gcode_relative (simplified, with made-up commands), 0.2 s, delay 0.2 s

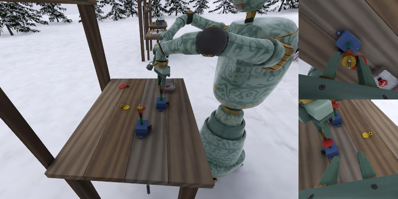R 552 -46 235, 30 72 -63, 95 -24 18, 38. L 521 119 160, 2 0 -100, 47 -88 0, 36. Base. Camera 515 834 546, 10 -82 -56, -100 -9 -4

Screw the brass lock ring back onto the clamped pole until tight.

T2 G91 G1 X-0.3 Y0.4 Z0.2 A-0.1 B0.1 C0.2 S0.0
